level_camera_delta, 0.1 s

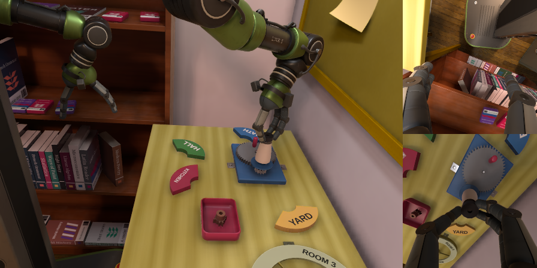R 206 401 683, 2 100 0, 78 -1 63, 22, tips 0 -22 145, 12 18 146, -12 17 146. L -311 426 808, 9 100 3, -95 10 -28, 126, tips 0 75 145, 12 -74 147, -12 -74 147. Camera 1339, 4 51 86, 100 -7 0

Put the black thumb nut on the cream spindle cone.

R500501500500577501485t500514495i500491496m500493497 L500500501
